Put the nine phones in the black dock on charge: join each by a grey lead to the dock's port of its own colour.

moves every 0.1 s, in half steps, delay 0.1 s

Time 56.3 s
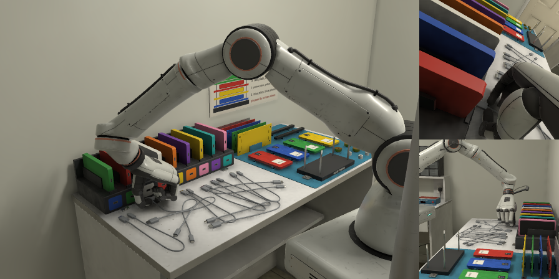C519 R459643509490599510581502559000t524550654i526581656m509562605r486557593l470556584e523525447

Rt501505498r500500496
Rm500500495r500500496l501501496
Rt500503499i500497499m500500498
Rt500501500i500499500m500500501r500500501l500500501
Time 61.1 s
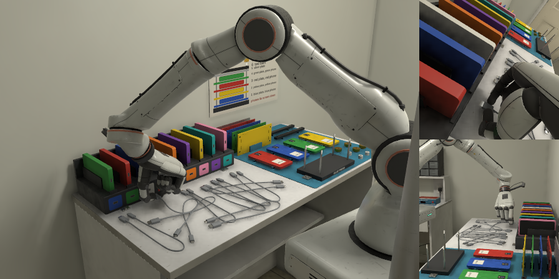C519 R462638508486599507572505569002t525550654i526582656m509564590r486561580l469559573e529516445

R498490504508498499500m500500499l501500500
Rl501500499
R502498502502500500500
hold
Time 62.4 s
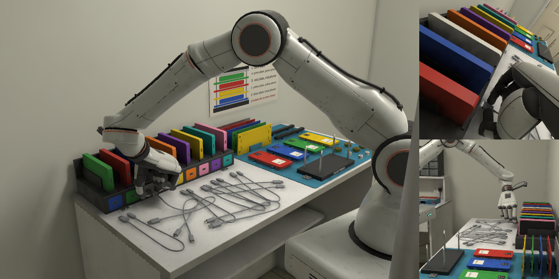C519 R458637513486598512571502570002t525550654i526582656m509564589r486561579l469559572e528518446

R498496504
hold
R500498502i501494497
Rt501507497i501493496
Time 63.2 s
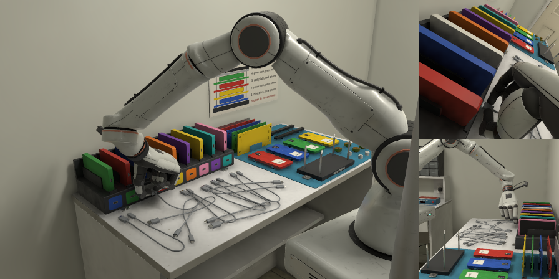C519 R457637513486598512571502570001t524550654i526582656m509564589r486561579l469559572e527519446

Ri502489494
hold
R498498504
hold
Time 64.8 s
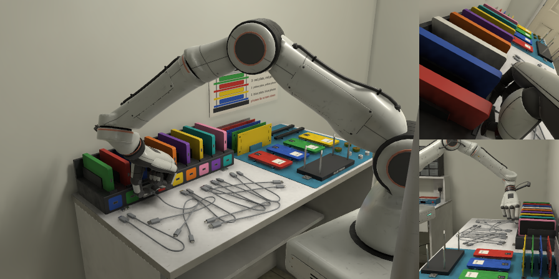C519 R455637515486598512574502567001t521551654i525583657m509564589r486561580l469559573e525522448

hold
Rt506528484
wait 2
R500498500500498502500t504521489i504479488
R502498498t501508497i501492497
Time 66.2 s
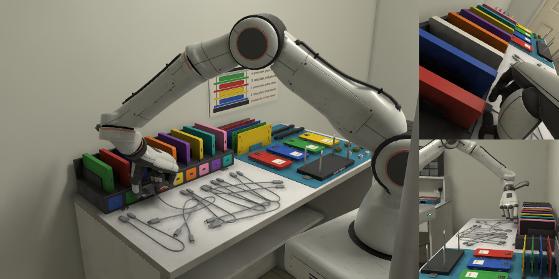C519 R457636514485598512573503568016t523541655i524594656m509562595r486561583l468559576e527520447

R521464470500504494500i499505500m500500508r500496506l501497506
R517464457501508488500r500497505l501498504
R507470440501510486500m500500503r500498505l501500503
R492478427501510486500r500500503l501500502
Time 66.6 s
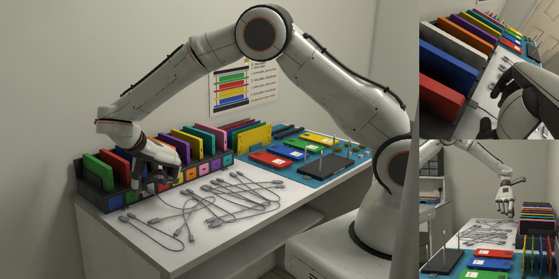C519 R460629506491599513576498565029t523532655i523601656m509562604r486557590l469555582e529515443

R480494420501510486500r500500503
R474508422501510486500
R479522442501508488500
R487528465503506490500
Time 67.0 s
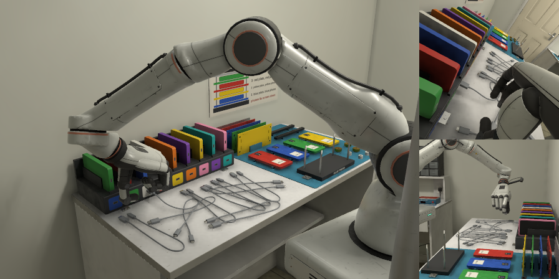C519 R456628490502599515580490559029t523531655i523601656m509561605r486557594l470555584e523521437

R495520486
hold
R502498500
hold
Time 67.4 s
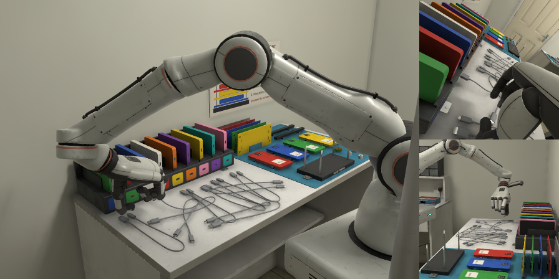C519 R455632487506599516581486558029t523531655i523601656m509561605r486557594l470555584e518527435

hold
hold
R493508507500502500500
R478524522500504500500
R476536526
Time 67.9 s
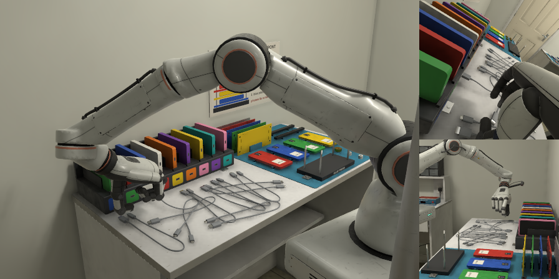C519 R454633488506599516581486557029t523531655i523601656m509561605r486557594l470555584e518528436

R487534515
R498526502
R502518498
R504516498
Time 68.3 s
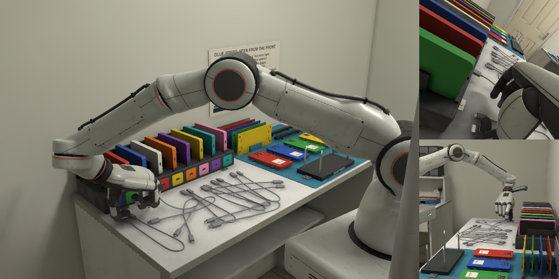C519 R450640491506599516582486556028t523532654i523601656m509561605r486557594l470555584e514537438

R506512500
R510508505
R511504507t500498503
R515504509
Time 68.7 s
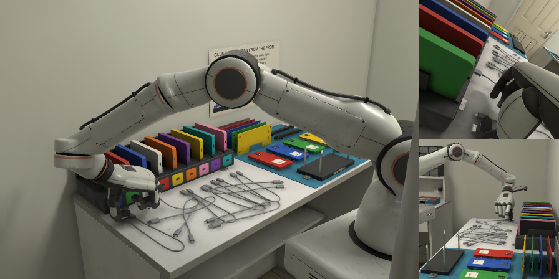C519 R450640492505599515582488557028t523532653i523601656m509561605r486557594l470555584e514536438

R519506512t500498503
R521504516
R521504518
R519506514
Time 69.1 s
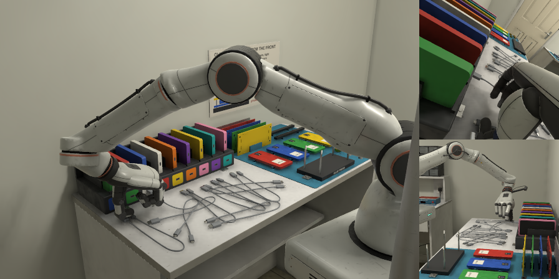C519 R453640495505599515581488557030t523531655i523601656m509561605r486557594l470555584e515534439

hold
R508506501t500501501
hold
hold
hold
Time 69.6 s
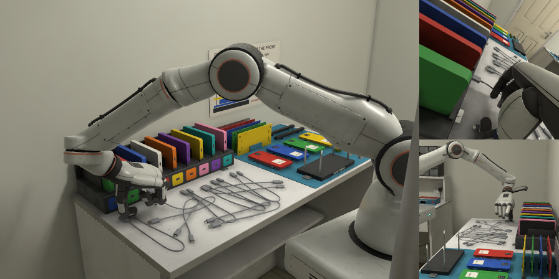C519 R454640496505599515582487556028t523532655i523601656m509561605r486557594l470555584e516533440

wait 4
Rt501498501
Rt501499501
hold
Rt501499500
hold
hold
Rt500500501
hold
Rt500501500
hold
hold
Rt500500501
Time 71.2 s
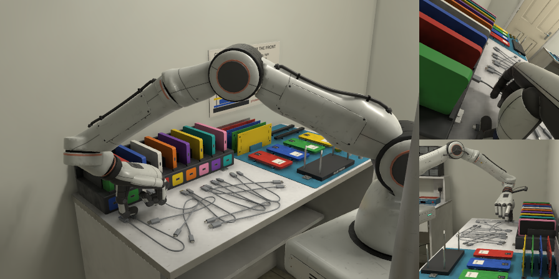C519 R455640496505599515582487556026t524534653i523601656m509561605r486557594l470555584e516534440

Rt500500501
Rt500501501
hold
hold
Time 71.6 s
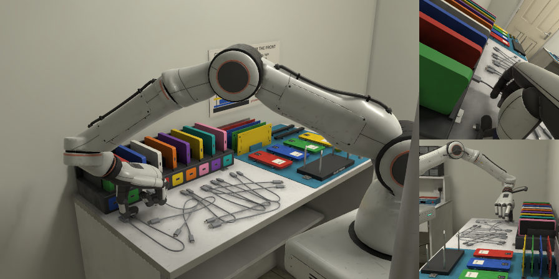C519 R455640496505599515582487556025t524535653i523601656m509561605r486557594l470555584e516534440

hold
R504500498t500500501i500499500
R504490498t497494510i498504508
R504478496t498493512i498505509
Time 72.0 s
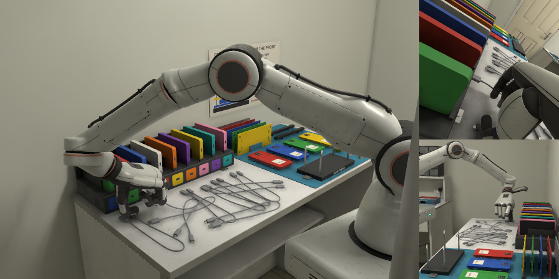C519 R455640496505599515582487556024t524536654i523601657m509561605r486557594l470555584e516534440

R503470484500500498500t498492510
R502468470t496494505
R503474466502500498500t497497500
R504484472t498499498
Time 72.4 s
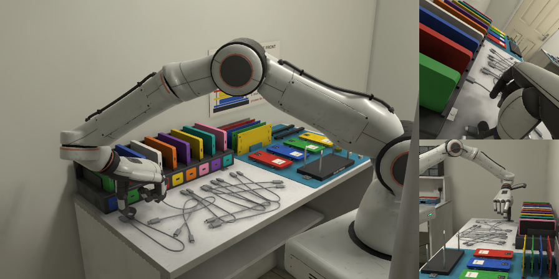C519 R455634492506599515581486556036t520527667i521606665m509561605r486557594l470555584e517531438

R503494484500500498500t502500497
hold
hold
hold
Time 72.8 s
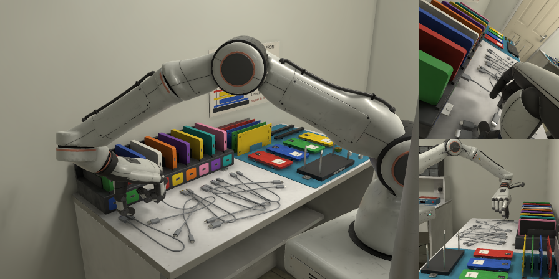C519 R455633489507598516581485556036t521527664i521606665m509561605r486557594l470555584e517530436

R504500500500498500500
R504504500500488502500
R504506502500476502500
R506506502500470502500
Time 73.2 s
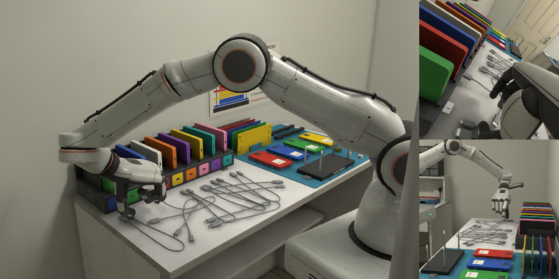C519 R455635489506599516578485561036t521527664i521606665m509561605r486557594l470555584e518528436

R506510504500472502500
R504516502500482502500
R502522500
R502522498
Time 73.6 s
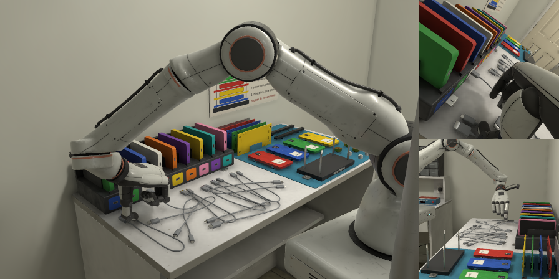C519 R455638490502599517566486574036t521527664i521606665m509561605r486557594l470555584e521523434

R502518500
Rt501499501
R508510505t501498502
R513506509t502497503
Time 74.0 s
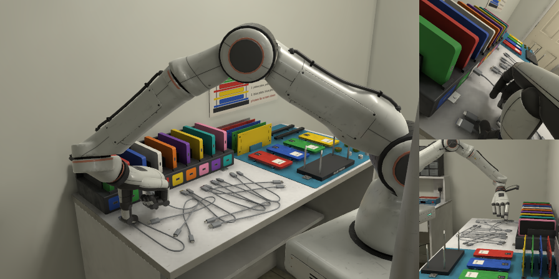C519 R455639490501599516566487574034t520529662i521606665m509561605r486557594l470555584e520524434

R517506513
R521508518t502499502
R524508522
R526506524
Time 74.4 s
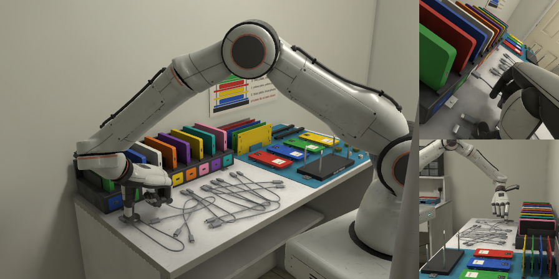C519 R457639492501599516566488574037t522525664i521606665m509561605r486557594l470555584e522522436

R526506522
R519506514t500501501
hold
Rt499502500
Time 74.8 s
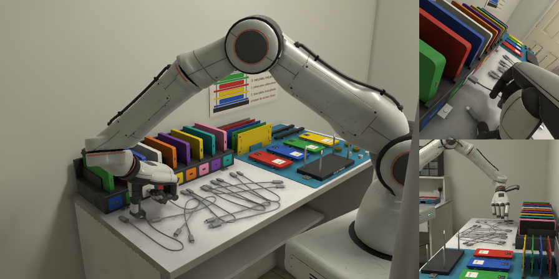C519 R460639496501599516566488574037t523525665i521606665m509561605r486557594l470555584e523520437

hold
R506508500502502498500t499504496i501497495
R496510498500514500500t501505491i502495491
R484510495500524502500
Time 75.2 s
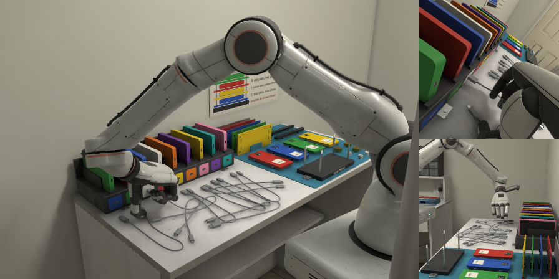C519 R460639496501599516568487573032t522529662i522603662m509561605r486557594l470555584e523520437

R475504492500528502500t501503495i501496497
R475504492498528504500t501503498i501496499
R482506497496530504500i500495500
R488506501496530504500t500502500i500495500
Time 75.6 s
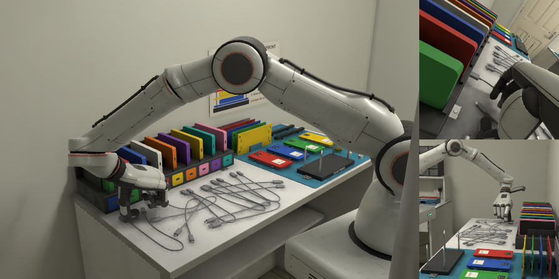C519 R455641494503599514582490557025t523534655i524598656m509561605r486557594l470555584e518530439

R494506506498528504500t501503500i501495500
R498508506498526504500t501505501i501495500
R502506506498516502500i500495500
R504506502500506500500i500495500
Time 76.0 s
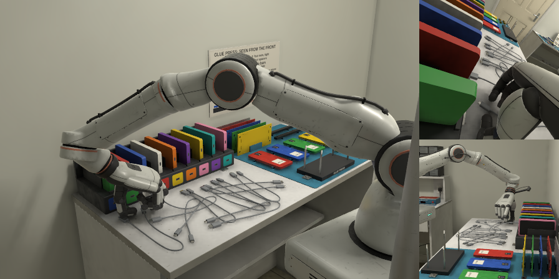C519 R453642495502599512592494539016t523539654i525592657m509561605r486557594l470555584e514538443

Rt501503500i501495500
Rt501503500i501495500
Rt501504500i501495500
Rt500504500i500495500
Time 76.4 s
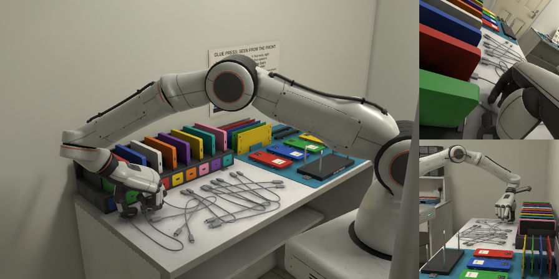C519 R453642495501599512592494538011t524542655i526586657m509561605r486557594l470555584e514539443

R506504500t500505500i500495500
R506506500t500505500i500495500
Rt500505500i501495500
R504504498t500504500i501495500
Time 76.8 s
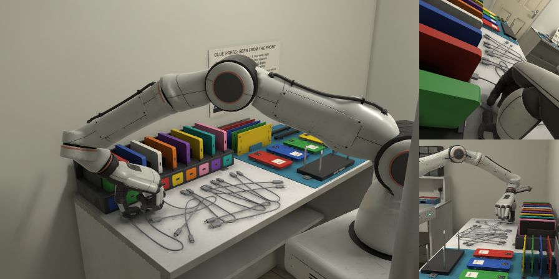C519 R453642495501599512592494538002t525548655i526580657m509561605r486557594l470555584e514539443

Rt499504500i500498500
Rt500501499i500498499
Rt500502498i500496497m500501497r500501497l500501498
Rm500500495r500500496l501500496
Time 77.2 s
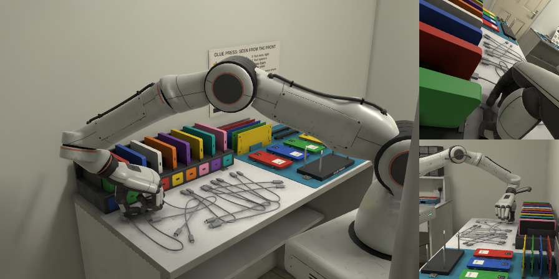C519 R453643495502599512592494538000t525550655i526578657m509561605r486557594l470555584e514540443

Rt500505498i501495498r500500496l501501496
Ri501495498m500500495r500500496l501501496
Rt500506498i501494498m500500495r500500496l501501497
Rt500507498r500501496l500501497
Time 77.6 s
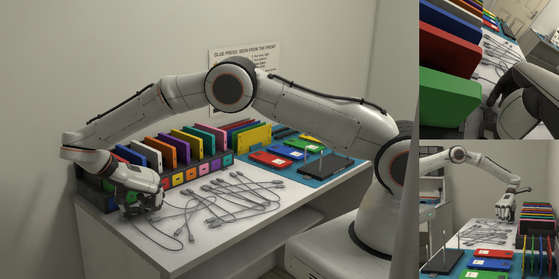C519 R453643495502599512592493538000t525550654i526577656m509562598r486557588l470557579e514540443

Rm500500496r500501496l500501497
Rm500500496r500501496l500501497
hold
Ri501493497m500501496r499501497l500501497
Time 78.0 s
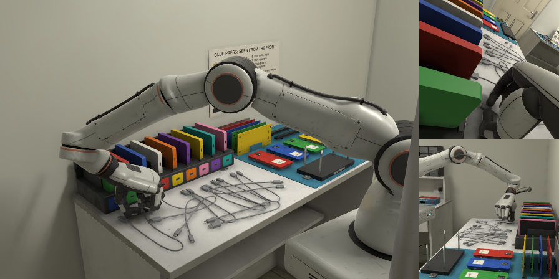C519 R453643495502599512592493538000t525550655i526577657m510562593r486558583l470558575e514540443

hold
Rm500502498r500502498l500501498
R504498498t501508497i502492496m500501499
R504492498r500502499
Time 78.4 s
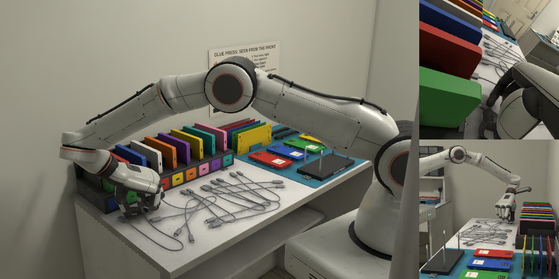C519 R453643495502599512592493538000t525550655i526577657m510564590r486559580l469559573e514540443

R512480501500504502500t501508496r499502499
R528466506500514502500t500506497i500495497
R549458512498524502500t501504498i500497498
R565452515498532502500i500496498m500500501r500500501l501499501
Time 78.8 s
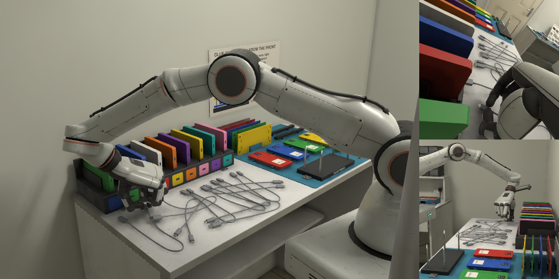C519 R457638496502599512595494532000t524550655i526577657m510564589r485561580l469560572e516536444

R575452512498536502500m500500502
R578460508498536500500t501505498
R580468502498536498500t500506497i501495497m499500500
R580476498496538498500t500507497i501494497r500500499l500501500
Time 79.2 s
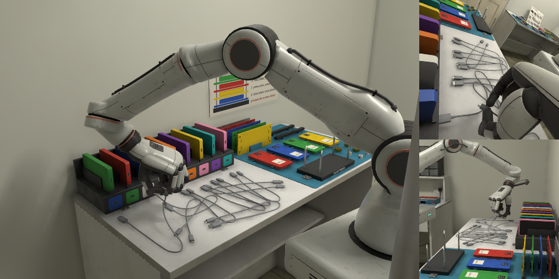C519 R472629498503599510600497506000t525550655i526577657m510564591r486561581l469559573e523525448

R583480495496538498500i501493497m500500498l500501499
R583488491496538498500t501508496i502493496
R582494483496538498500
R578498478496536498500
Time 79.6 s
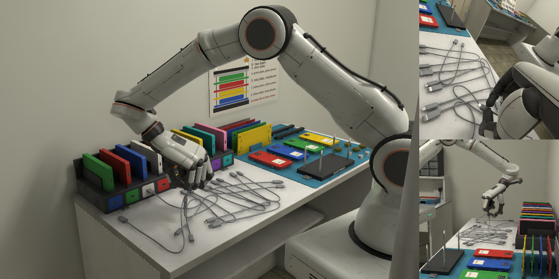C519 R489626497505600507598496479000t525550655i527577657m509564589r486561580l469560572e532516451

R574504474498538498500
R571510468498538498500
R565516463496538498500
R558520458496536500500
